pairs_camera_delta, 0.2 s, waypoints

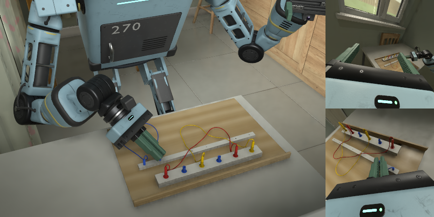R -10 108 782, 71 70 2, -51 53 -68, 5. L 390 -233 840, -27 64 -72, -96 -17 21, 110. Camera 1354, -2 -80 -61

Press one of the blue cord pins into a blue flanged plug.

R: position x=+2 y=-16 z=-12 rotation rx=+0.0 ry=+0.1 rz=+0.0 grip=-5
